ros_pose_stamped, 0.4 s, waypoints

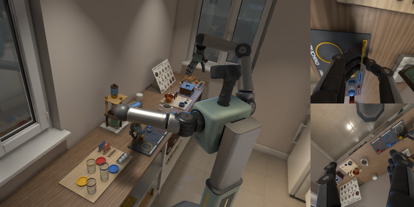R 525 -194 562, 0 0 -100, 0 100 0, 126, tips 0 -75 145, 23 74 147, 0 74 147, -23 74 147. L 532 297 81, 15 -1 -99, 82 57 12, 0, tips 0 8 144, 23 -7 147, 0 -7 146, -23 -8 146. Base. Camera -645 906 1198, 72 -47 -52, -50 -86 9
right_pose: {position: {x: 0.5248, y: -0.1937, z: 0.5619}, orientation: {x: 0.000, y: -1.000, z: 0.001, w: 0.001}}
right_gripper: {position: 0.1261}
right_thumb: {thumb_x: 0.0000, thumb_y: -0.0753, thumb_z: 0.1451}
right_index: {index_x: 0.0230, index_y: 0.0736, index_z: 0.1467}
right_middle: {middle_x: 0.0000, middle_y: 0.0736, middle_z: 0.1467}
right_ring: {ring_x: -0.0230, ring_y: 0.0736, ring_z: 0.1467}
left_pose: {position: {x: 0.5321, y: 0.2969, z: 0.0808}, orientation: {x: 0.465, y: 0.882, z: 0.030, w: 0.068}}
left_gripper: {position: 0.0000}
left_thumb: {thumb_x: 0.0000, thumb_y: 0.0082, thumb_z: 0.1444}
left_index: {index_x: 0.0230, index_y: -0.0069, index_z: 0.1466}
left_middle: {middle_x: 0.0000, middle_y: -0.0075, middle_z: 0.1462}
left_ring: {ring_x: -0.0230, ring_y: -0.0080, ring_z: 0.1463}
base: {forward: 0.0000, left: 0.0000, turn_left: 0.000}

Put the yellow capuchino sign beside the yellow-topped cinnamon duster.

right_pose: {position: {x: 0.5248, y: -0.1934, z: 0.5619}, orientation: {x: 0.000, y: -1.000, z: 0.001, w: 0.001}}
left_pose: {position: {x: 0.5403, y: 0.3047, z: 0.0803}, orientation: {x: 0.462, y: 0.886, z: -0.042, w: 0.027}}
left_thumb: {thumb_x: 0.0000, thumb_y: -0.0148, thumb_z: 0.1314}
left_index: {index_x: 0.0230, index_y: 0.0071, index_z: 0.1402}
left_middle: {middle_x: 0.0000, middle_y: 0.0047, middle_z: 0.1411}
left_ring: {ring_x: -0.0230, ring_y: 0.0043, ring_z: 0.1405}
base: {forward: 0.0001, left: 0.0000, turn_left: 0.000}
